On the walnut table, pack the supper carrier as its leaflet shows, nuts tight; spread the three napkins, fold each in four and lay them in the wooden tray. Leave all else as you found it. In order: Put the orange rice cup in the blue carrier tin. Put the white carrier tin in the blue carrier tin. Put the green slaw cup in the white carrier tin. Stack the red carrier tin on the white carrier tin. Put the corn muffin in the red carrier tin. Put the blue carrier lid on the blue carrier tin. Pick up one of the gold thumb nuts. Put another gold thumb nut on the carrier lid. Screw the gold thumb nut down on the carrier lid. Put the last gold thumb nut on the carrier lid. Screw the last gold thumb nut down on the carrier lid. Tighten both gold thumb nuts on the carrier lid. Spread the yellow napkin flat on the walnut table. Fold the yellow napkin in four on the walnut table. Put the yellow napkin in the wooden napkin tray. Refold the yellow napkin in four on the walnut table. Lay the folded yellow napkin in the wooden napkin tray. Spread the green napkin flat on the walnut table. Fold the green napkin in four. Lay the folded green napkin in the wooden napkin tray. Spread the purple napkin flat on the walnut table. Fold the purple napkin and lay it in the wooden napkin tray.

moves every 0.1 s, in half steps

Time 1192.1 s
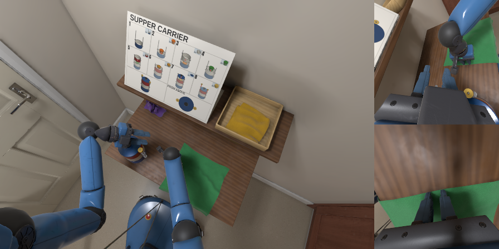C567 R488757296500600499546500589019e505675222 L462691313584554508465564432030e418685233

R500504500
hold
R500502500
hold
R500504500500500500494
hold
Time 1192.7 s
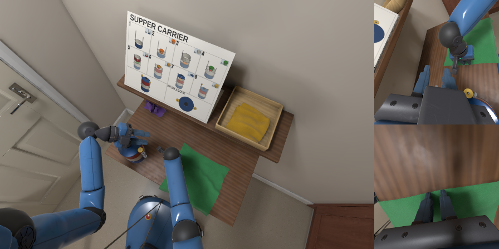C567 R488758296500600500546500589019e505675223 L462691313584554508465564432030e418685233

hold
hold
R501504498500500500497
hold
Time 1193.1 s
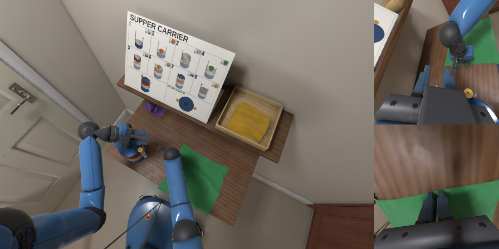C567 R488758297500600500546500589011e505675222 L462691313584554508465564432030e418685233

R501504498500500500497
hold
R501504498500500500497 L500500500
hold
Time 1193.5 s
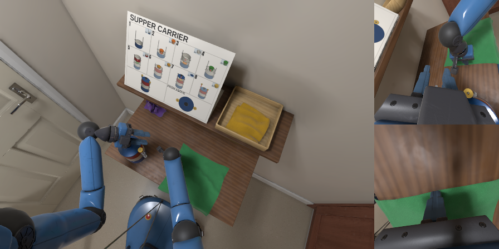C567 R488758297500600500546500589000e505675222 L462691313584554508465564432030e418685233

R501504498498500499507
hold
hold
hold
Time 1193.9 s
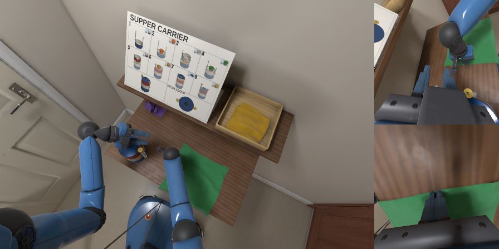C567 R488758297500600500546500589003e505675223 L462691313584554508465564432030e418685233

R501504498500500500497
hold
hold
R501504498500500500504
R501504498500500500490
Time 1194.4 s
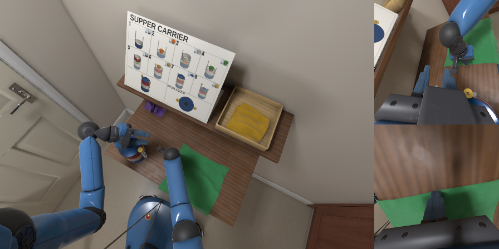C567 R488758297500600500546500589000e505675222 L462691313584554508465564432030e418685233

hold
hold
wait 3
R501500498
R499498497
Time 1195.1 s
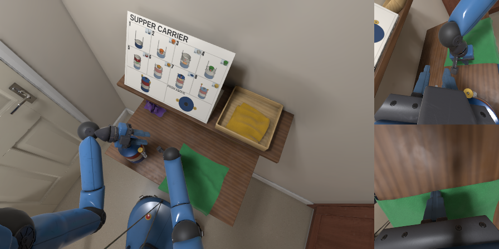C567 R488758296500600500546500589000e505675222 L462691313584554508465564432030e418685233

R498496499
R500492500500500500510
R501490498500500500507
R499492497500500500516
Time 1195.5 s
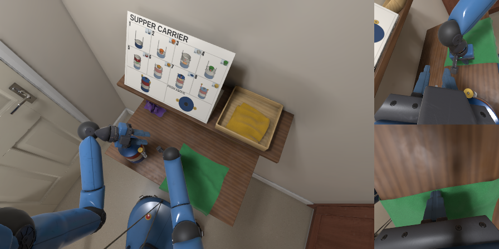C567 R488756296500600500546500589000e505676221 L462691313584554508465564432030e418685233

hold
hold
hold
hold
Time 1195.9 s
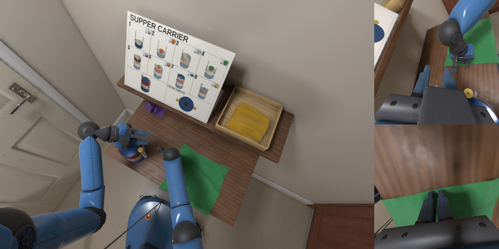C567 R488756296500600500546500589011e505676221 L462691313584554508465564432030e418685233

hold
R500500500500500500512
hold
R499500497500500500513
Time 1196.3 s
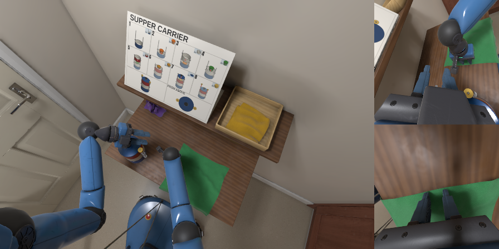C567 R488756296500600500546500589028e505676221 L462691313584554508465564432030e418685233

hold
hold
hold
R500498500500500500509
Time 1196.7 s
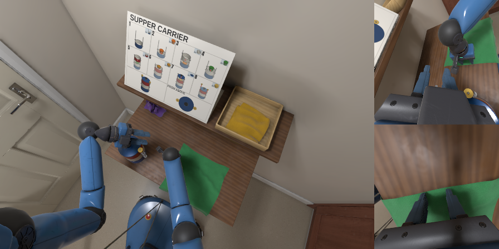C567 R487756296500600500546500589048e505676221 L462691313584554508465564432030e418685233

R500500500
hold
R498502499
R498504499
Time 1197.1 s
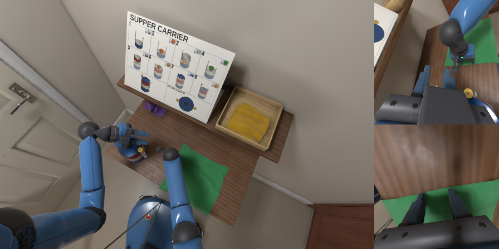C567 R487756296500600500546500589050e505676221 L462691313584554508465564432030e418685233

R500504500
R500504500
hold
R501502498
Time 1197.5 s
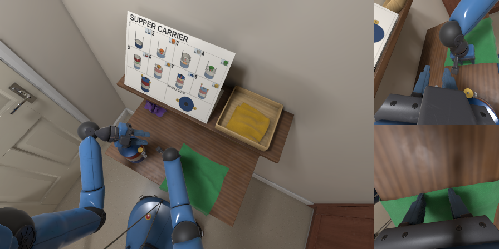C567 R487757296500600500546500589050e505676221 L462691313584554508465564432030e418685233

R501502498
hold
R500500500
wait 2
R500500500
R500502500
hold
R500502500
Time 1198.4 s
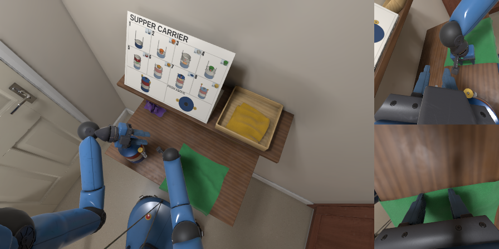C567 R487758296500600500546500589050e505676221 L462691313584554508465564432030e418685233

R500504500
R500504500500500500494
hold
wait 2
R501504498500500500497
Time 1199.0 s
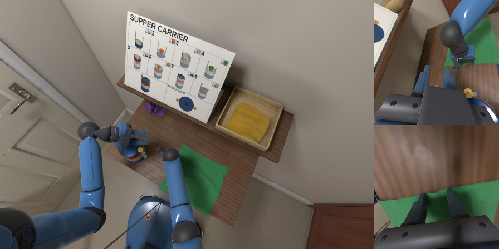C567 R487758296500600500546500589044e505676222 L462691313584554508465564432030e418685233

hold
R501504498500500500495
hold
R501504498498500499496
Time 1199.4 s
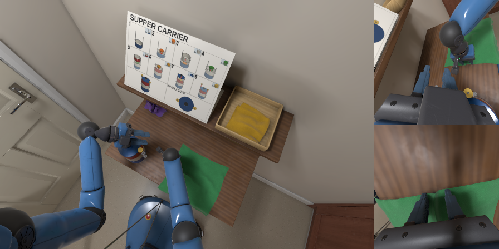C567 R487758296500600500546500589036e505676222 L462691313584554508465564432030e418685233

hold
R501504498500500500496
hold
R501504498500500500497
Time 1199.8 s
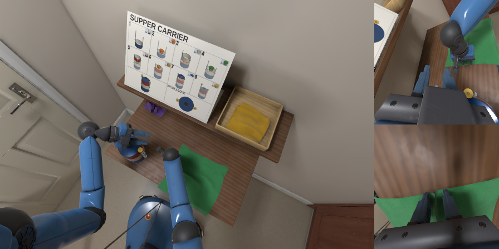C567 R487758296500600500546500589029e505676222 L462691313584554508465564432030e418685233

hold
R501506498
hold
R501504498
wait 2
R499502497
hold
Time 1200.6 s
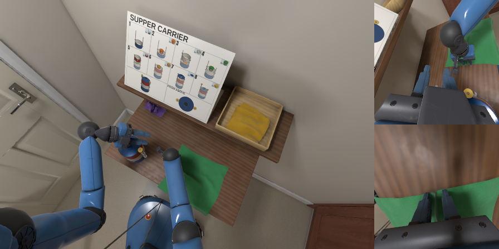C567 R487758296500600500546500589026e505676221 L462691313584554508465564432030e418685233

R501502498500498500500
hold
hold
R501502498500500500493
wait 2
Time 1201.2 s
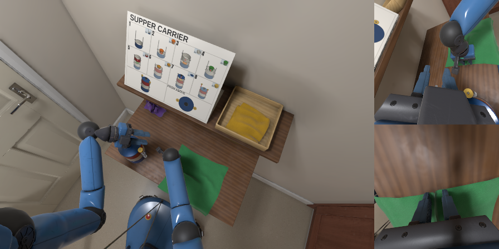C567 R487758296500600500546500589026e505676221 L462691313584554508465564432030e418685233

R501502498500500500504
hold
hold
R500502500500500500493
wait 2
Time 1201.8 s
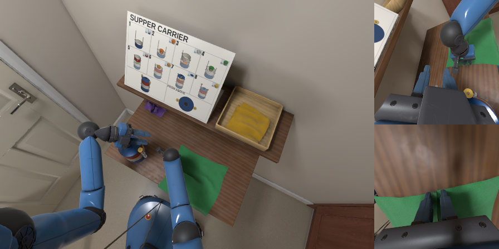C567 R487758296500600500546500589020e505676221 L462691313584554508465564432030e418685233

R500502500500500500504
hold
hold
R500502500500500500495
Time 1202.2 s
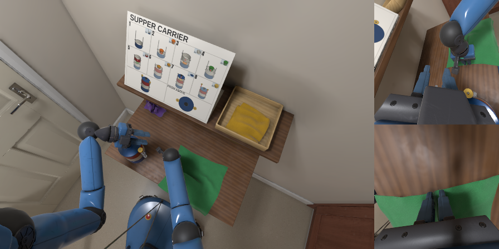C567 R487758296500600500546500589014e505676221 L462691313584554508465564432030e418685233

hold
R501502498500500500495
hold
hold
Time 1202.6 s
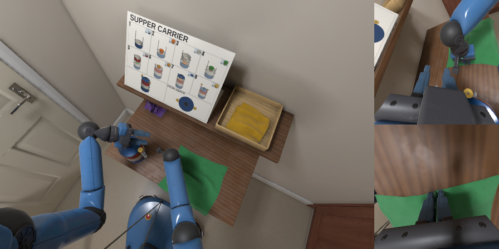C567 R487758296500600500546500589008e505676221 L462691313584554508465564432030e418685233

R500502500
R500502500500500500497
hold
hold
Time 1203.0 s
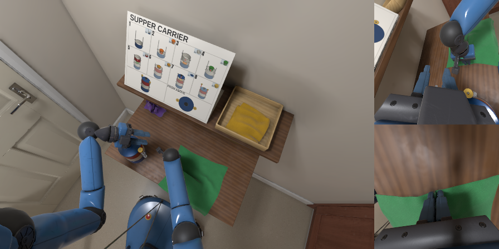C567 R487758296500600500546500589008e505676221 L462691313584554508465564432030e418685233

R500502500500500500504
R500502500500500500510
R500502500500500500504
R500502500500500500497
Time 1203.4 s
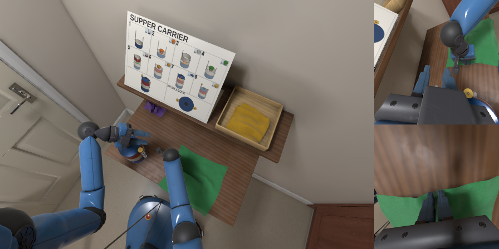C567 R487758296500600500546500589012e505676221 L462691313584554508465564432030e418685233

R500502500500500500496
hold
R500502500500500500496
R500502500500500500497
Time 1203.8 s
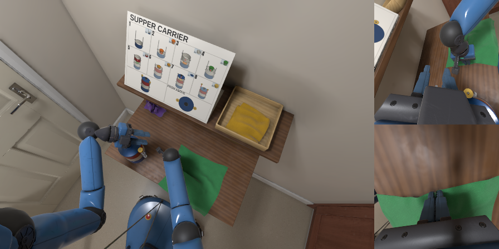C567 R487758296500600500546500589006e505676221 L462691313584554508465564432030e418685233

R500502500500500500497
hold
hold
hold
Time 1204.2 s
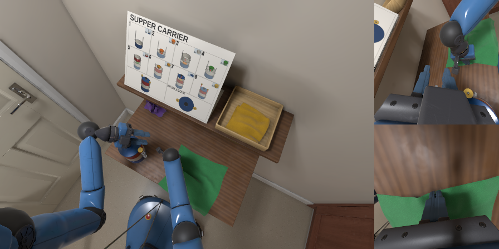C567 R487758296500600500546500589002e505676221 L462691313584554508465564432030e418685233

hold
R501502498500500500497
hold
hold
R500502500498500499504
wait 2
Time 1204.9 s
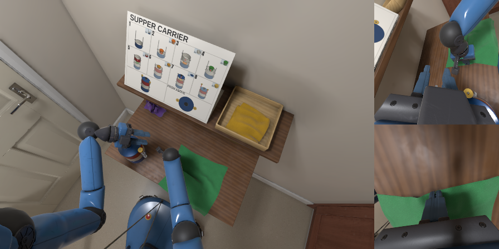C567 R487758296500600500546500589002e505676222 L462691313584554508465564432030e418685233

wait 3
R501496498 L500494500
R501484498e501482498 L500482500e500482500
R500466500e500464500 L500466500e500464500
R499454502e500456500 L500456500e500456500
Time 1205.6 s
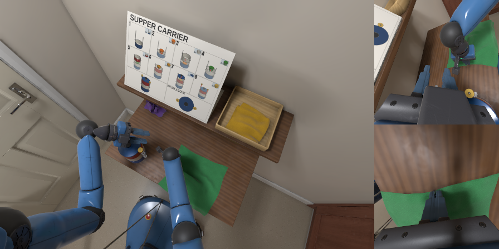C567 R487755296500600499546500589002e505672221 L462688313584554508465564432030e418682234

R498454499e501460498 L499454497e499458502
R500460500e500460500 L499460497e500460500
R500474500e501466503 L500476500e501466498
hold
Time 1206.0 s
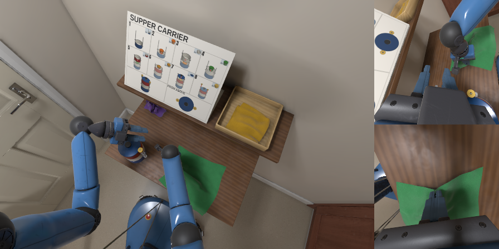C567 R487745296500600500546500589002e505663222 L462678313584554508465564432030e418673234

R500500500
L500498500
hold
hold
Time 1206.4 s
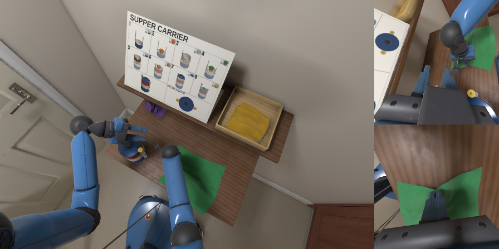C567 R487746296500600500546500589002e505663222 L462678313584554508465564432030e418673233

R503496499501500503500
R505492498503500504500
R508484497505500504500
R512478497506500505500
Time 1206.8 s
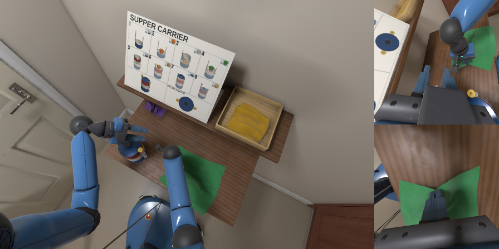C567 R488744295498600502546500589002e506665219 L462678313584554508465564432030e418673233

R518470495508500506500
R520462494511498510500
R523458493512498512500
R525458494513500510500
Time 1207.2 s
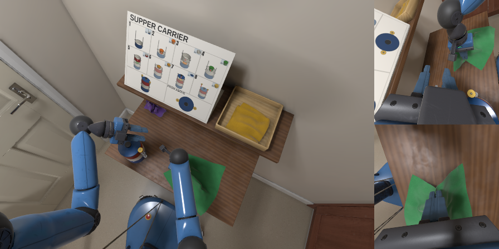C567 R492737295492599508545496589002e510668210 L462678313584554508465564432030e418673233

R525460494511500510500
R524460496510498511500
R524460496513498510500
R525462494513500510500
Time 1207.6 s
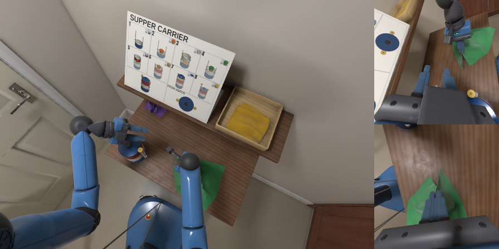C567 R498727293483597518545491589002e513671203 L462678313584554508465564432030e418673233

R528464493513500510500
R530464492511498510500
R532466493512498508500
R531468495512498508500
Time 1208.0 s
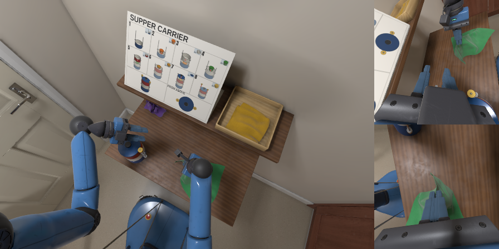C567 R504720292476594526545487588002e515672196 L462678313584554508465564432030e418673233

R531470495512496508500
R531470495514496509500
R530470492514498509500
R530468492512498508500
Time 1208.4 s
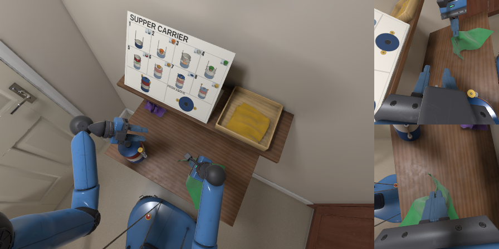C567 R511713291469589534544481588002e516672191 L462678313584554508465564432030e418673233

R531468495512498508500
R529472494512498508500
R525476494510498507500
R520480496506498505500
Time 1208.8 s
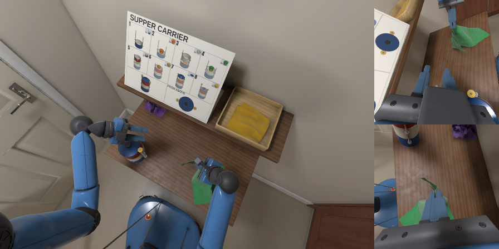C567 R518706289463583542544475586002e517673189 L462678313584554508465564432030e418673233

R512486497505500504500 L500500500
R507492499
hold
hold
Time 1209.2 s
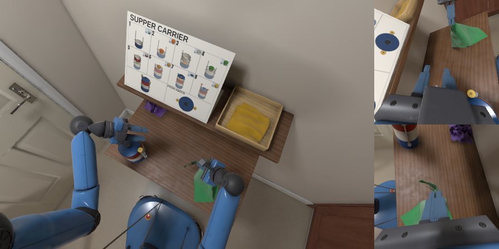C567 R520704289462581544545475586002e517673189 L462678313584554508465564432030e418673233

R500498500
hold
hold
hold
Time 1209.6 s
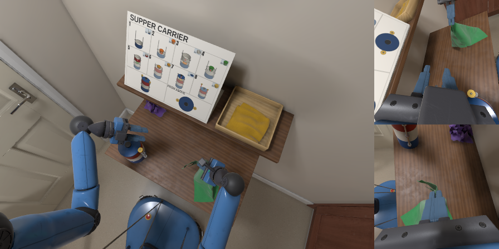C567 R520704289462581544545475586002e517673189 L462678313584554508465564432030e418673233

R500500500
hold
hold
hold
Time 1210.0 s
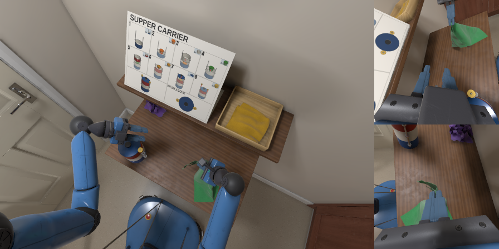C567 R520704289462581544545475586002e517673189 L462678313584554508465564432030e418673233

hold
R499500497
R497500496503498499500
R496498494
R495498491503500499500
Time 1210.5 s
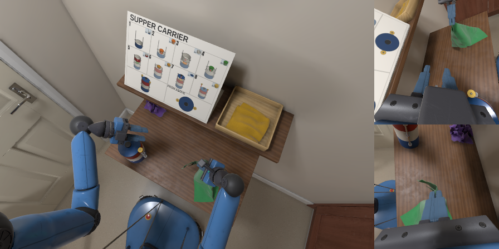C567 R520704288462581544544474586002e517673188 L462678313584554508465564432030e418673233

R493500490505502498500
R492500489505500498500
R491498487504500497500
R491500487504500497500
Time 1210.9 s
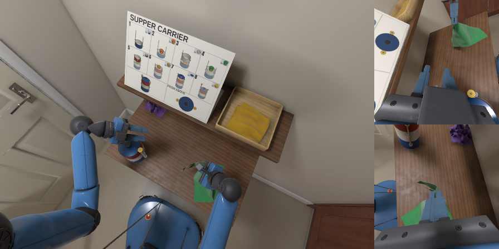C567 R518703285463580547544470585002e515673183 L462678313584554508465564432030e418673233

R493500488505500498500
R493500488505500498500
R492500489506500496500
R492500489
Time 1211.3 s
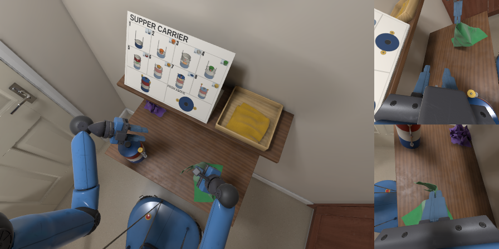C567 R516704283464579550543467584002e513673178 L462678313584554508465564432030e418673233

R493500488504500497500
R493498490505500498500
R494500493
R497500496
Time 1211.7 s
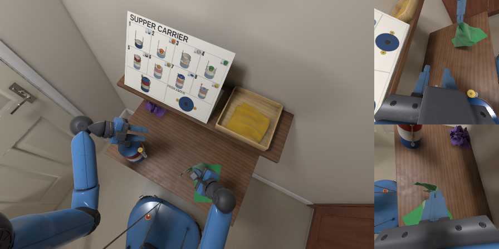C567 R515704281466578553543463583002e512673175 L462678313584554508465564432030e418673233

hold
hold
hold
hold
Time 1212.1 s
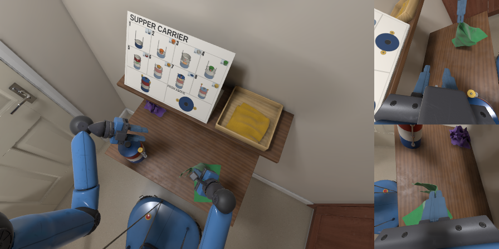C567 R515704281466578553543463583002e512673175 L462678313584554508465564432030e418673233

hold
hold
hold
hold
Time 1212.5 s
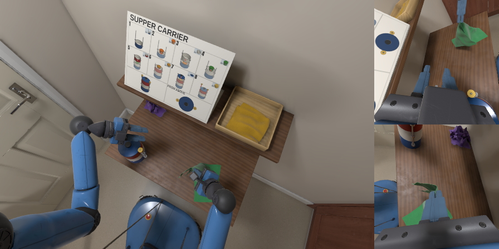C567 R515704281466578553543463583002e512673175 L462678313584554508465564432030e418673233

hold
hold
R500496500
R503494499502500501500 L503500499
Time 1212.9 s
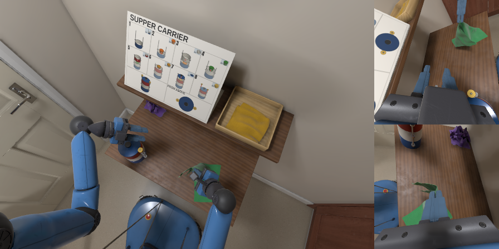C567 R515703281466578553543463583002e512673175 L462678313584554508465564432030e418673233

R505492498504498502500 L504498495501500498500
R510488498504498502500 L507498494
R512484497503498504500 L508498493501502498500
R514480498505498504500 L511498490501502498500
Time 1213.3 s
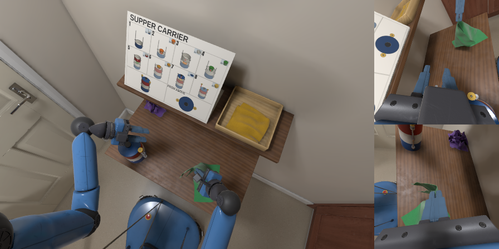C567 R517700280463576554542462582002e512673175 L463678312585553507465565433030e418673232

R518478500506496505500 L514498489504500497500
R519474498506496505500 L514498489504500497500
R519474498506496505500 L512498488504502497500
R519474498506496505500 L512498488
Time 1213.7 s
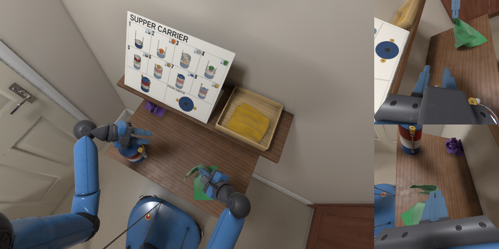C567 R521695280458571557541459581002e512673176 L466678309586551508466568435030e419673229

R519476498506496507500 L514498489502502496500
R519476498506498507500 L514498489
R519474498506498505500 L514498489504500497500
R519474498506496505500 L514496489504500497500
